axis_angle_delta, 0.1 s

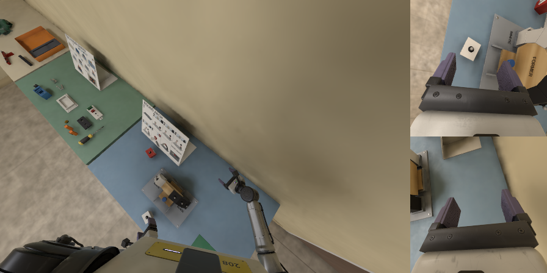R 324 -98 960, 48 66 -58, 81 -59 0, 80. L -14 289 942, 43 53 -73, 88 -43 21, 80. Base. Head 10 68. Camera 216 10 1803, 37 7 -93, 17 -98 0

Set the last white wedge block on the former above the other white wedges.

right position: 0.0 0.0 0.0
left position: -0.5 0.6 -1.4; rotation: 0.61 0.21 -0.76 9.5
base: 0.0 0.0 0.0
